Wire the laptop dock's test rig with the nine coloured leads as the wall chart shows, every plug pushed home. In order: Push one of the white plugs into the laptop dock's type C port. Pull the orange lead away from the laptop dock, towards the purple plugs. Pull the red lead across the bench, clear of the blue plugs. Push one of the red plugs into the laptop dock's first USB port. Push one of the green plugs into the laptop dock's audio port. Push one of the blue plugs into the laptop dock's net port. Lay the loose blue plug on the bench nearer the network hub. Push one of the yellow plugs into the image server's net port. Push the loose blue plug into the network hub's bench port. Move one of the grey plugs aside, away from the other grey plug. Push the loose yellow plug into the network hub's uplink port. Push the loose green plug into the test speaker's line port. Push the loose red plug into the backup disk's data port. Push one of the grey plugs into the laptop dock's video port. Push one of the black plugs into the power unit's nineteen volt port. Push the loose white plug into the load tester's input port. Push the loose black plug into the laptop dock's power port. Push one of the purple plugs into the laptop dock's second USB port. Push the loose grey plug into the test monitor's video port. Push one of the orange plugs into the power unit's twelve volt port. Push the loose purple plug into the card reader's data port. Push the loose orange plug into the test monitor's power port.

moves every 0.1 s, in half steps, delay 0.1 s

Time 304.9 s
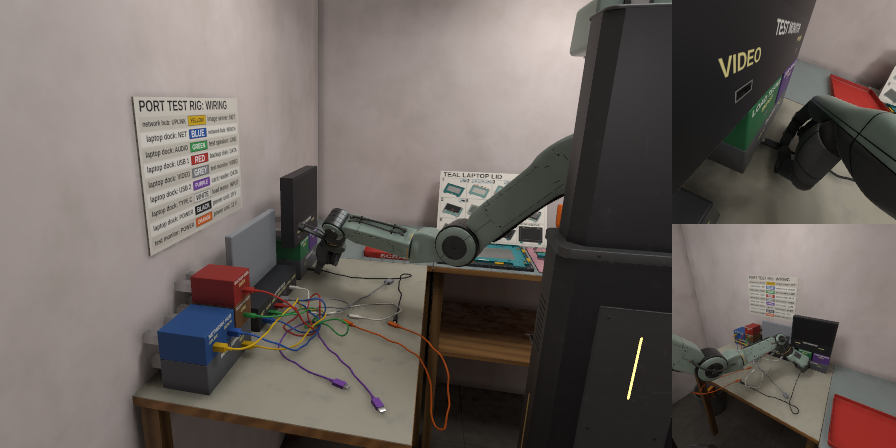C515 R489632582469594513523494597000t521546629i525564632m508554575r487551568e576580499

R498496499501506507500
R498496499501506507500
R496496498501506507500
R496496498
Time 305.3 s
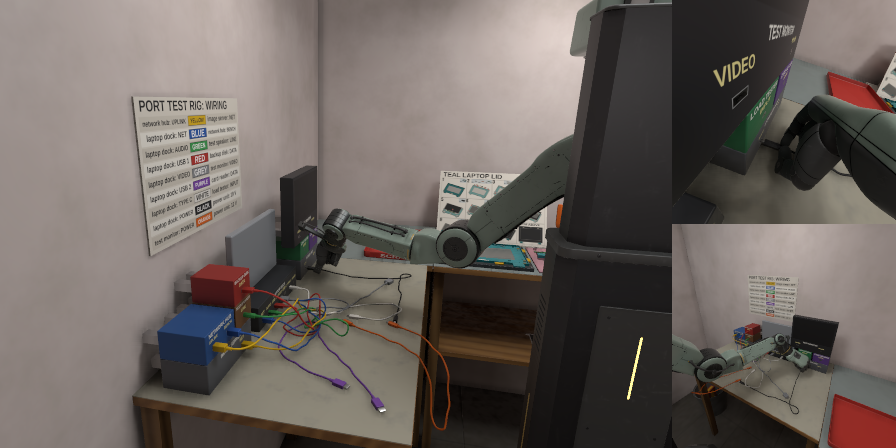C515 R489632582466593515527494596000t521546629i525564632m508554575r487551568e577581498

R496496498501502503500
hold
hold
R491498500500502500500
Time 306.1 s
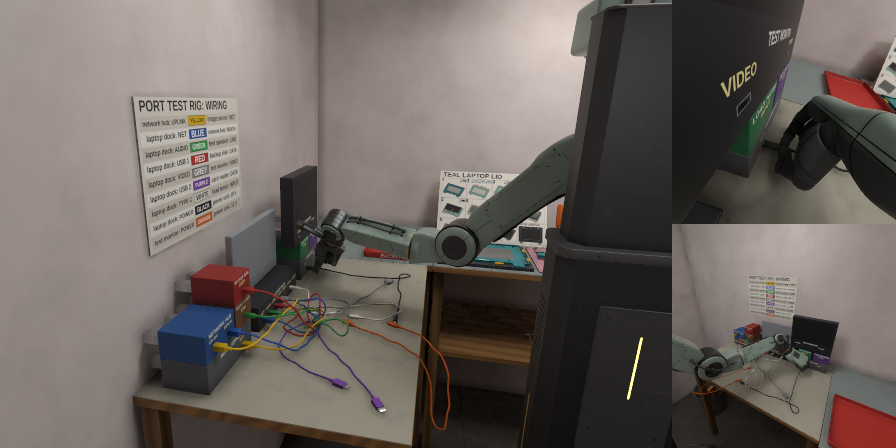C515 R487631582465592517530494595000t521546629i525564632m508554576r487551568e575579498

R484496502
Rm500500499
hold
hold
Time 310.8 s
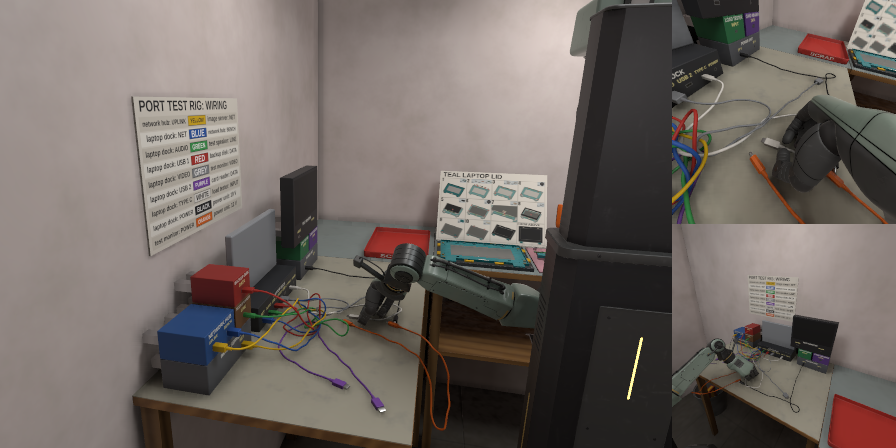C515 R520637508457590504524507597000t522543629i525570631m507552589r487548579e624606464

Rt500503500i501495500
Rt500503500i500495500
Rt500504500i500495500
Rt500504500
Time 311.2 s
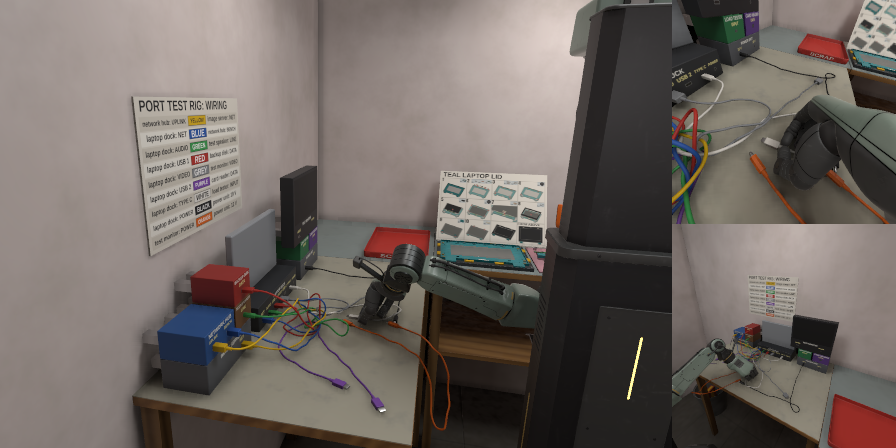C515 R520637508457590504524507597000t522546629i525565631m507552589r487548579e624606464

Rt500501499i500499499
Rt501503497i501496497m500500498r500501498
Rm501500496r500500497
Rt501505497i501494497r500500496
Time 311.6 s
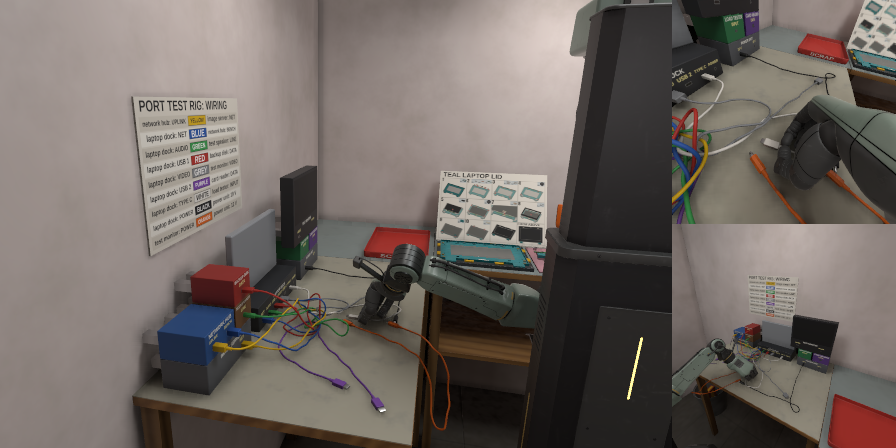C515 R520637508457590504524507597000t522546628i525565630m508552587r487549578e624606464

Rt500505498i501495498m500500496r500500496
Rm500500496r500500497
R500498500m500500496r500500497
R500492500m500500496r500501497
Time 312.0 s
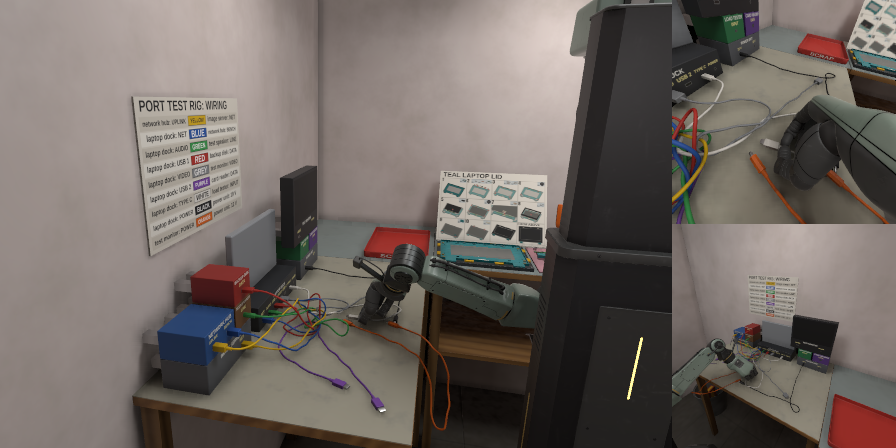C515 R520637508457590504524507597000t522546629i525564631m508552582r487549573e624606464

R500484500m500500496r500501497
R500478500m500500497r500501497
R500474500m500501497r500501497
R498472499
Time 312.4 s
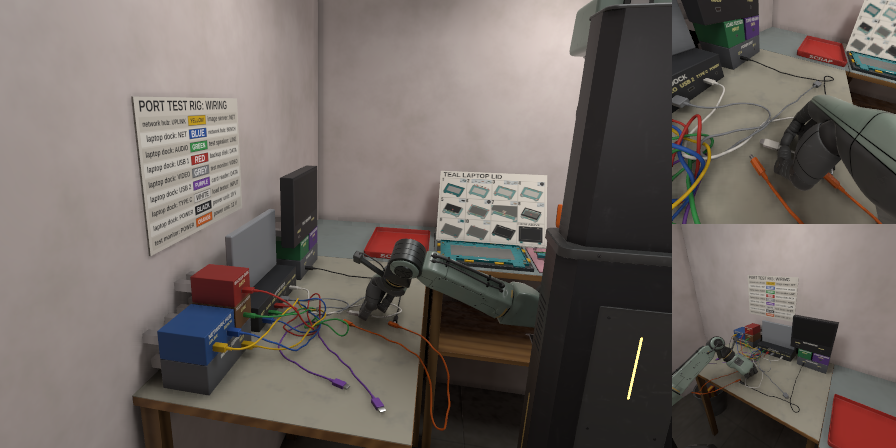C515 R520632508457590504524507597000t522546629i525564631m508553577r487550569e623606464

R500476500m500501499r500502499
R500482500
R500488500
hold
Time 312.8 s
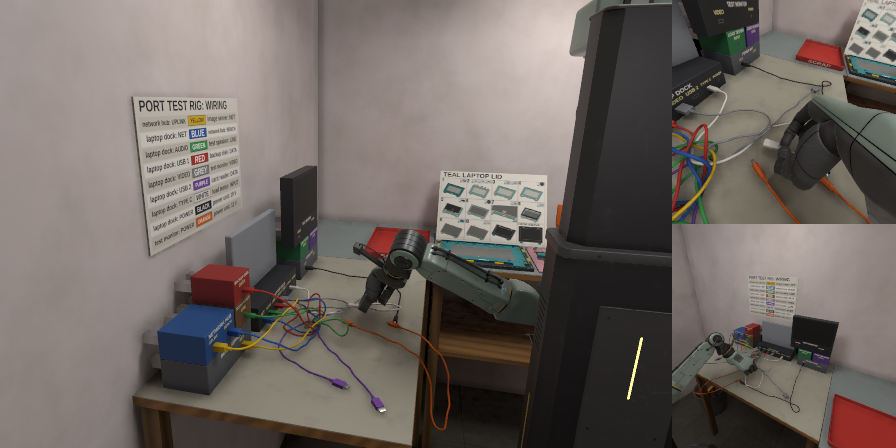C515 R520628508457590504524507597000t522546629i525564631m508554576r487552568e621605465

hold
hold
R498496505
R495490515
R488480543501500498500
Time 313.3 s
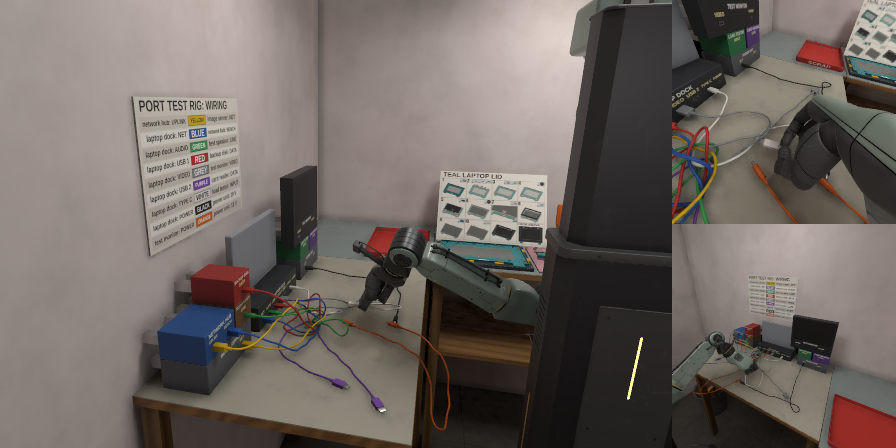C515 R520627509457590504524507597000t522546629i525565631m508554576r487552568e620605465

R478472569
R469474589502502496500t501505498i501494497
R466476601503502497500
R465480605503502497500t501506498i501493496
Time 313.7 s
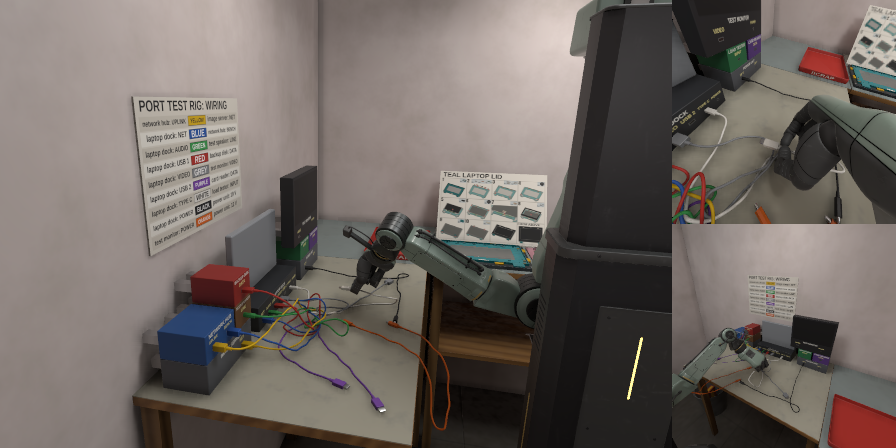C515 R513622528459591505525506597000t522546629i525564631m508554576r487552568e609603471

R465482605503502497500t501507497r500500499
R464484607503502497500t501508496i501492495
R461486608503502497500t501509495i502491495m500501499
R460488605503502497500t501510495i502490494
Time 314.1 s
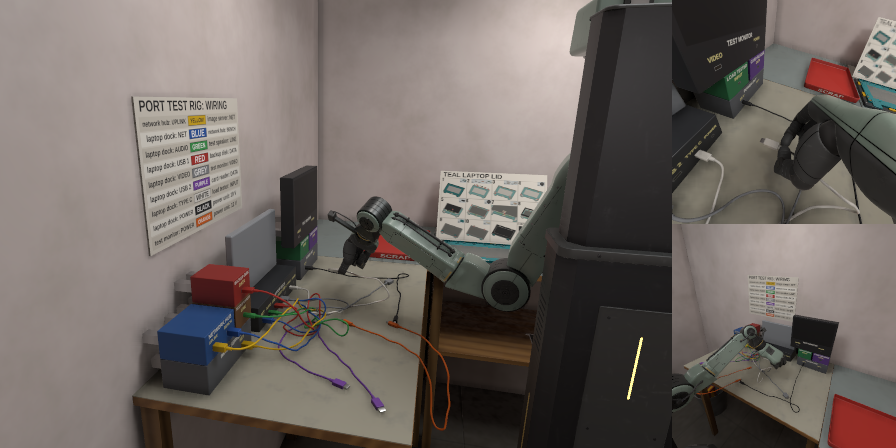C515 R504618555462592507526504596000t522546629i525564631m508554576r487552567e595596482

R459490604503504497500
R456490601
R453490593
R459494567
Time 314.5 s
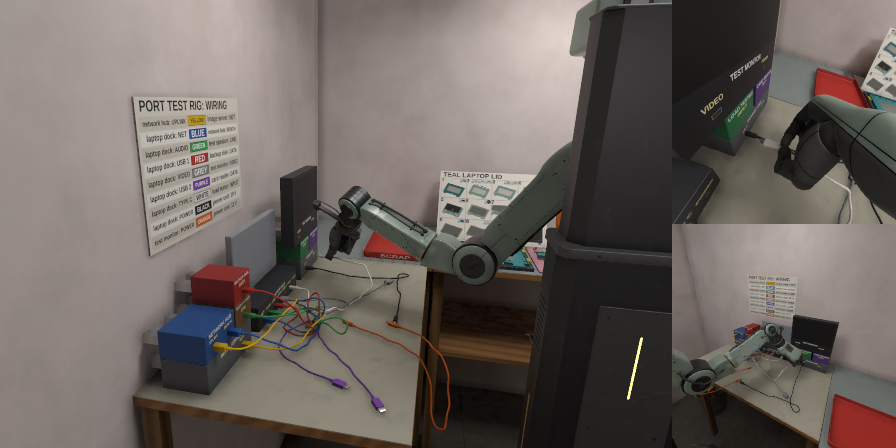C515 R496616574464593508527503596000t522546629i525564631m508555575r487552567e583586495

R472498540
R481500518
R489500504
Rt502509496i502491495
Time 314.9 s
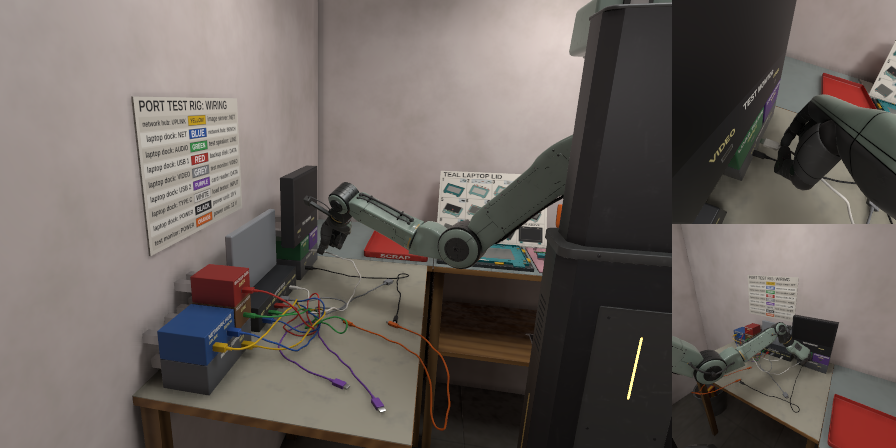C515 R491616580463593508528502596000t522546629i525564631m508555575r487552567e578581499

R500500500502500501500t501506497i501494496
Rt501505498i501495497
hold
R498500499
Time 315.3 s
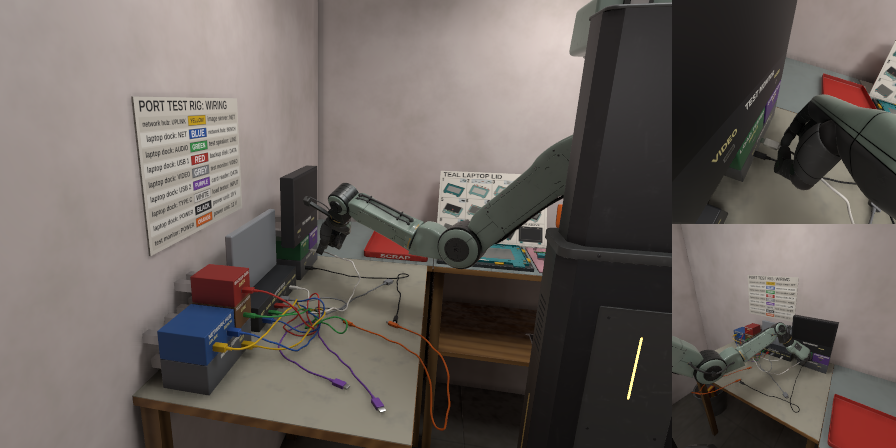C515 R491616580463593509528502596000t522546629i525564632m508555575r487552567e579582499

R494500499502498496500
R490498502505494493500
R488496503504494495500
R488498501
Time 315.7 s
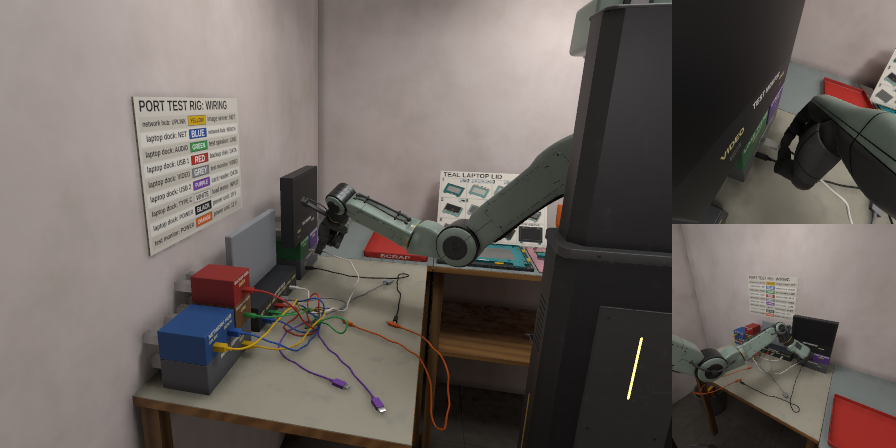C515 R489616580466594510524499597000t522546629i525564632m508555575r487552567e577580499

R487498501501498498500
R486500502
R488498501t501505497
Rt501506497i501493496
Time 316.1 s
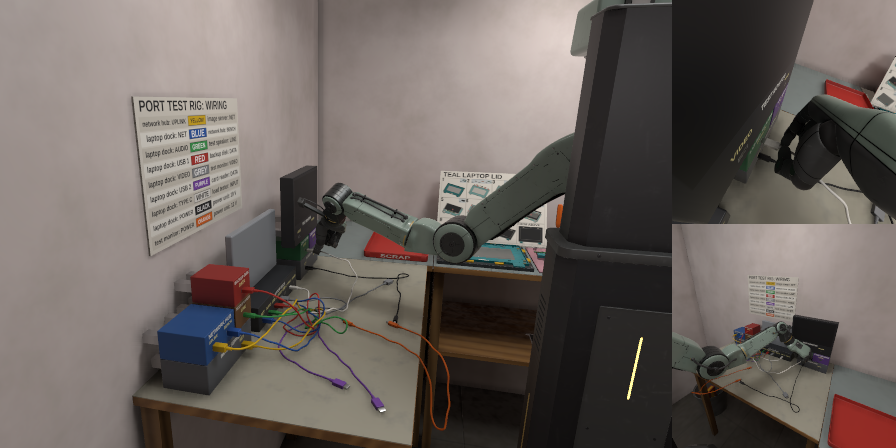C515 R488616581467594510524498597000t522546629i525565632m508555575r487552567e575579500

Rt502507496
Rt502508496i502491495
Rt502509495
Rt502510495i502490494
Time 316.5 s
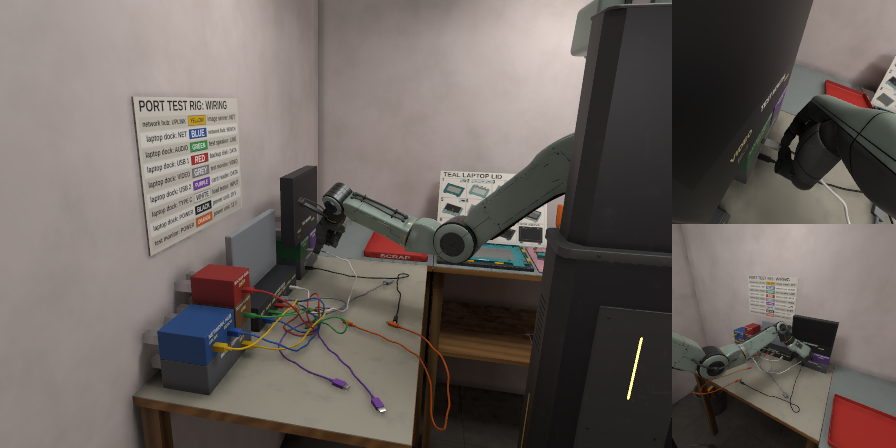C515 R488616581467594510524498597000t522546629i525565632m508555575r487552567e575579500

R498500499
R508500497500500500500
R515500496
R517500496t501507496i501492495
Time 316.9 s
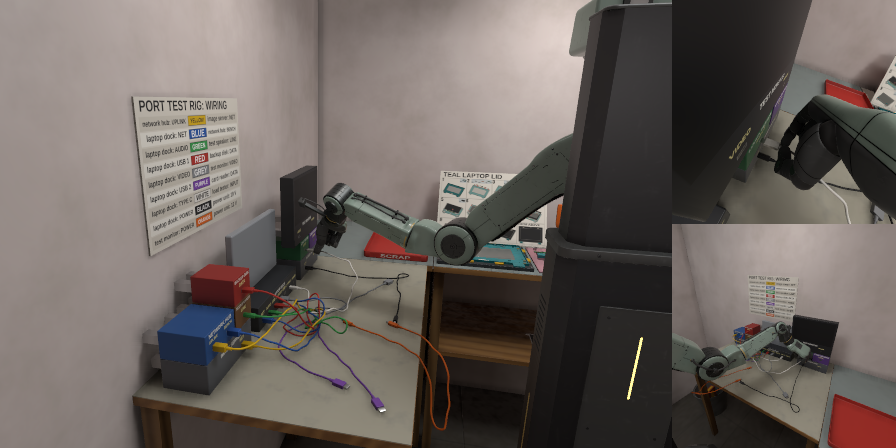C515 R489616580467594510524498597000t522546629i525564631m508554575r487552567e577580499

Rt501504498i501495497
R506500501
R502500501
hold
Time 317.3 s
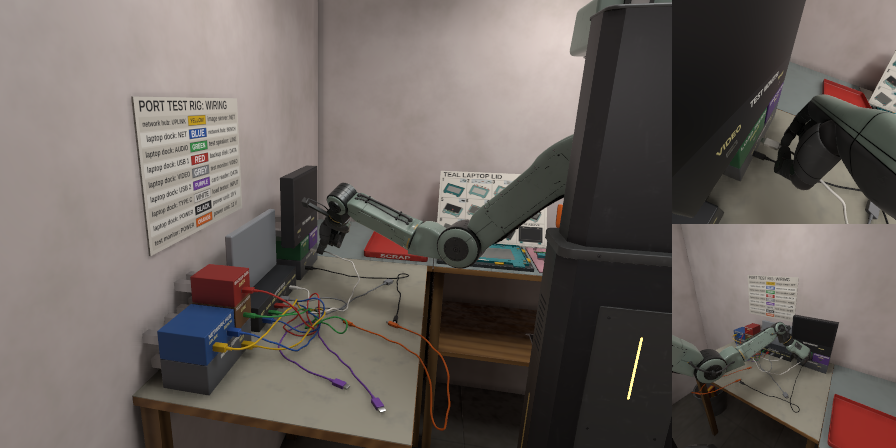C515 R491616580467594510524498597000t522546629i525564631m508554575r487552567e578581499

R498498499
R495496498
R490496498500502500500
R487498499
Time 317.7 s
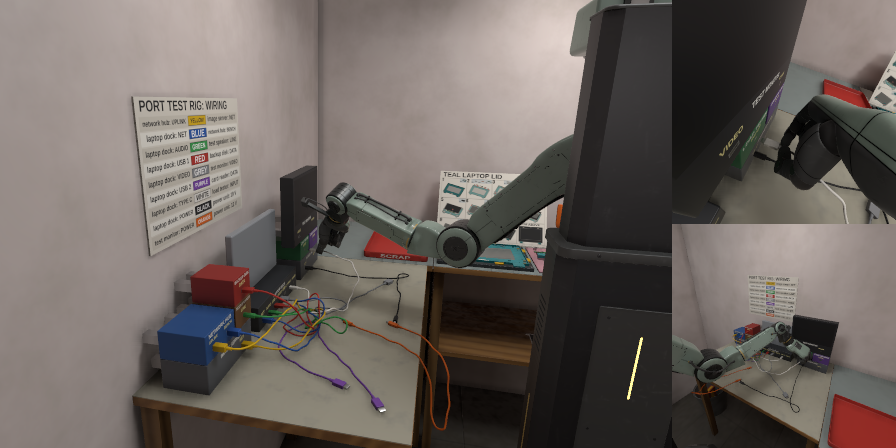C515 R490615580467594510525498597000t522546629i525564631m508554575r487552567e577580499

R487498499499500502500
R488498501
R488498503
Rt501505497i501494496
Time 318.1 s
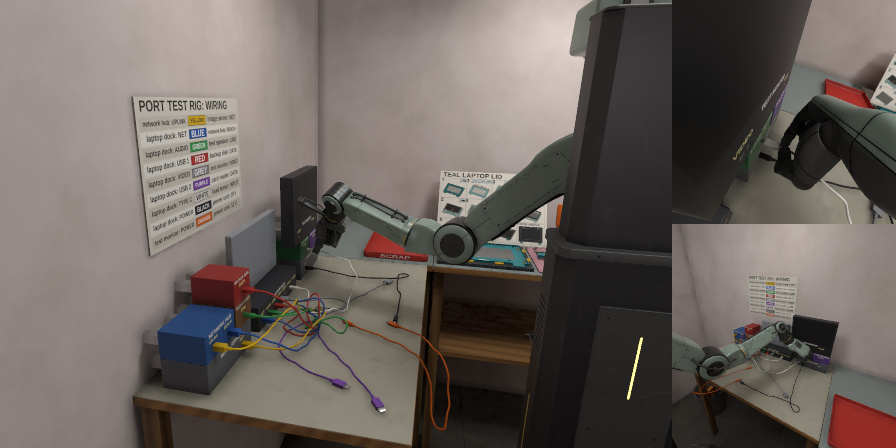C515 R488615580466594510525499597000t522546629i525565632m508554575r487552567e575579500

R491498500t501506497i501493496
Rt502507497i502492496
Rt502508496i502491495
Rt502509495
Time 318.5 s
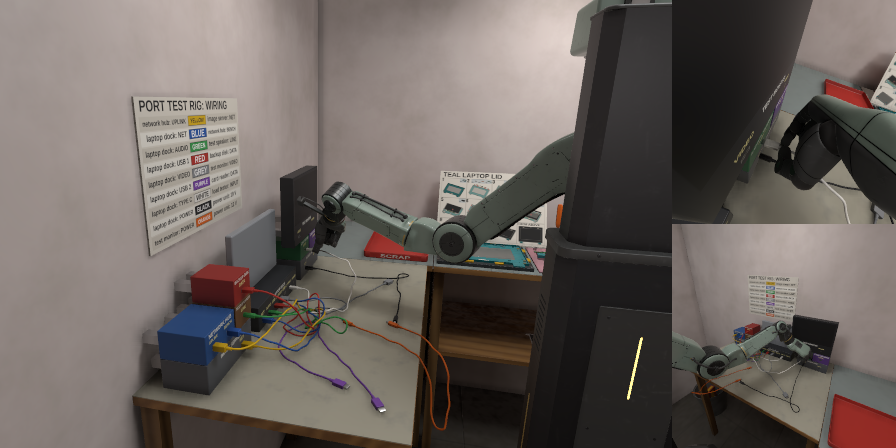C515 R488615581466594510525499597000t522546629i525565632m508554575r487552567e575578500

Rt502510495i502489494
R492500499502500501500t502512494i502487492m500499501r500500501
R495500498503506503500t503519489i503481487r500499501
R493500497501510507500t503522486i503477483
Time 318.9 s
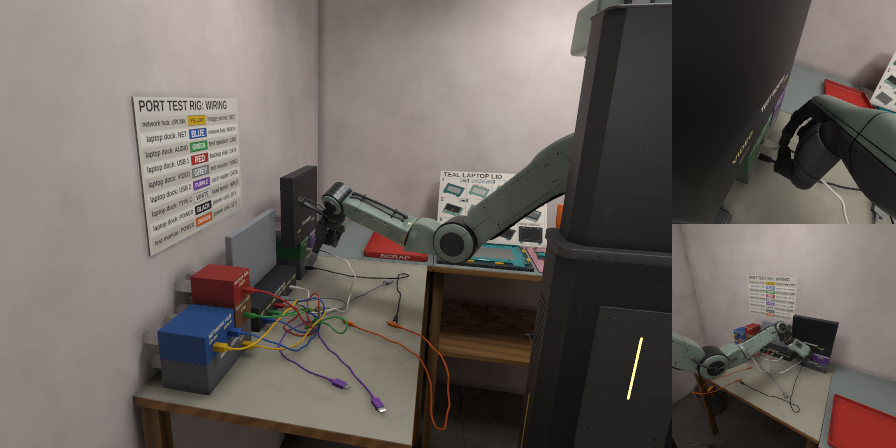C515 R488615580465593512528498596000t522547629i526565632m508554576r487551568e575579499

R488498497502506505500t504523485
R483496499501502503500i505476482r500501499
R480496500
R477498503t505523485m500501499
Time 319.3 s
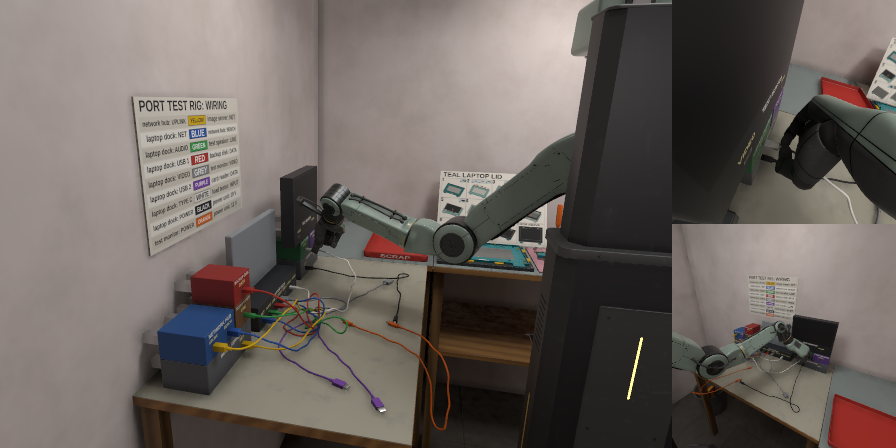C515 R486615580463592513530499595000t521547629i525565632m508554576r487552567e574578499

hold
R481496503
R481498503
hold
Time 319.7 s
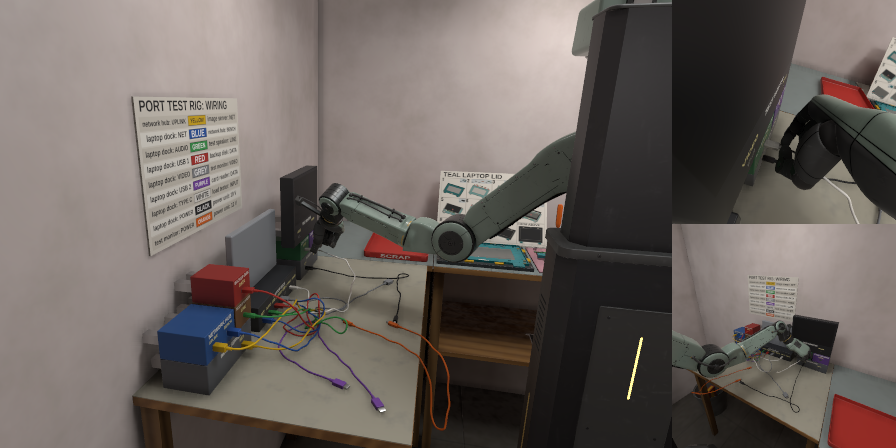C515 R486615580464592513531499595000t521547629i525565632m508554575r487552567e574578499

hold
R490500502500500500500t505521487i505479484m500499501r500499501
R497500501t503510493i502490491m500499506r500498505
R500500500t502497499i500504497m500499510r500500508
R500500500t501492501i499509499m500499507r500498510
